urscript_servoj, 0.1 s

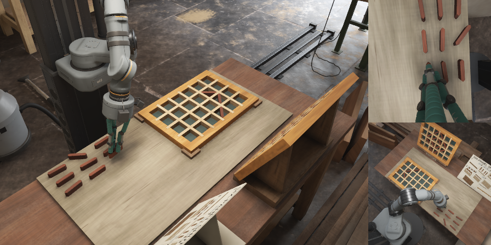R joints -35 72 23 120 -37 31 33, 455 -186 74, 5 -31 -95, -79 -59 15, 15. Torso joints 652. Base. Camera 1186 -592 963, -50 52 -69, 72 70 1
servoj([-0.6139, 1.2506, 0.4022, 2.0968, -0.6415, 0.5358, 0.5699])
rq_move(225)
set_torso([0.652])
set_base([0.000, 0.000, 0.0000])

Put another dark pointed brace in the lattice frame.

servoj([-0.6409, 1.2229, 0.3451, 2.1123, -0.6260, 0.5885, 0.5477])
rq_move(237)
